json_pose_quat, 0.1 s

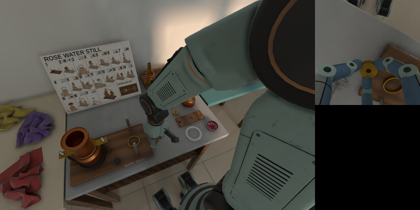R 273 36 67, 1 0 -100, 24 97 0, 22, tips 0 -18 146, 17 10 146, -16 8 146. Base. Camera 43 170 627, 53 -33 -78, -52 -85 0
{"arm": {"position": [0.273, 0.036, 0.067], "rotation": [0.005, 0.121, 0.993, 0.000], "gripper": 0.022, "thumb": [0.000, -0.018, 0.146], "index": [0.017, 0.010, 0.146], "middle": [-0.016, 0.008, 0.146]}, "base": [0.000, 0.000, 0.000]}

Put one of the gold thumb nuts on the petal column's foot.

{"arm": {"position": [0.276, 0.044, 0.119], "rotation": [0.001, 0.163, 0.987, 0.002], "gripper": 0.007, "thumb": [0.000, 0.001, 0.136], "index": [-0.007, -0.005, 0.129], "middle": [0.009, -0.005, 0.129]}}
